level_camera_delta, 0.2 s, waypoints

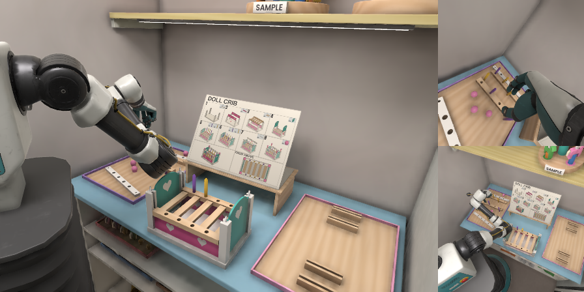R -305 398 1074, -2 100 1, 24 -1 97, 36, tips 15 21 125, 24 72 125, 6 72 125, -10 40 66, -21 39 60. Base. Camera 601, 1 40 92, 100 -3 0

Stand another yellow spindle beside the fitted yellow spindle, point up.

R470520560499501500501t500499500i500500500m500500500r500500500l501500499 B500500500
